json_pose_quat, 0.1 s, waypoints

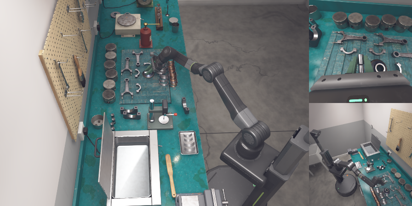R 908 11 112, 44 50 -75, 80 -60 8, 21. Camera -101 1060 1576, 42 -47 -78, -74 -68 1
{"arm": {"position": [0.908, 0.011, 0.112], "rotation": [0.125, -0.829, -0.431, -0.333], "gripper": 0.021}}

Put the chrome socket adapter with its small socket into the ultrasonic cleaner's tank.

{"arm": {"position": [0.912, 0.033, 0.132], "rotation": [0.128, -0.833, -0.431, -0.321], "gripper": 0.014}}
